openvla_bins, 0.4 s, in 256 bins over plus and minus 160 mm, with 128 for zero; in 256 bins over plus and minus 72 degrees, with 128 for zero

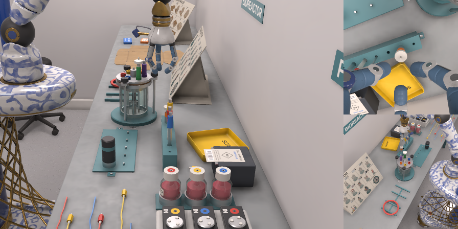R -38 -157 1343, -3 91 40, 74 -25 63, 29, tips 0 -23 147, 19 11 147, -19 11 146. Base. Camera 668, 3 -91 -41

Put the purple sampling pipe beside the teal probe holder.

102 82 181 127 151 138 53 128 128 128 128 128 128 128 128 128 128 128 128
